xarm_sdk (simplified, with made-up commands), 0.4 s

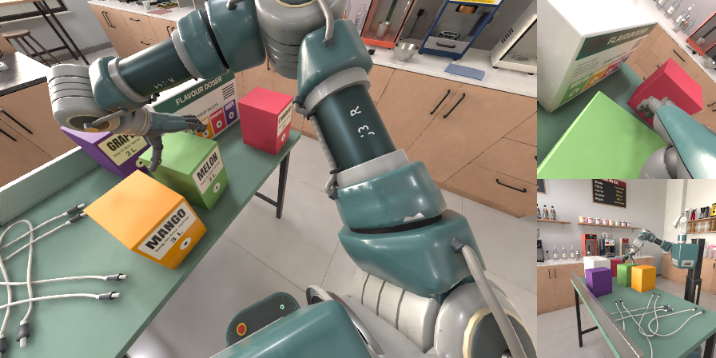R 544 51 189, 0 0 -100, 70 -71 0, 96, tips 15 -36 106, 21 130 107, 4 130 108, -13 131 105, -30 124 84. Base. Camera 122 -31 525, 56 -24 -80, -40 -92 0
arm.set_servo_cartesian([543.7, 50.9, 189.0, -179.9, 0.2, 44.6])
arm.set_gripper_position(850)
arm.move_thumb(15.1, -36.2, 105.7)
arm.move_index(21.1, 129.7, 107.0)
arm.move_middle(3.9, 130.4, 108.3)
arm.move_ring(-12.6, 131.1, 104.8)
arm.move_little(-30.4, 124.3, 84.3)
base.move(0.0, 0.0, 0.0)

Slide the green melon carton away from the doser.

arm.set_servo_cartesian([543.1, 50.7, 182.6, -179.9, 0.2, 44.6])
arm.move_thumb(15.2, -33.7, 108.7)
arm.move_index(21.1, 126.8, 109.5)
arm.move_middle(3.9, 127.5, 110.8)
arm.move_ring(-12.6, 127.6, 107.3)
arm.move_little(-29.4, 122.2, 86.7)
base.move(-0.1, 0.1, 0.0)
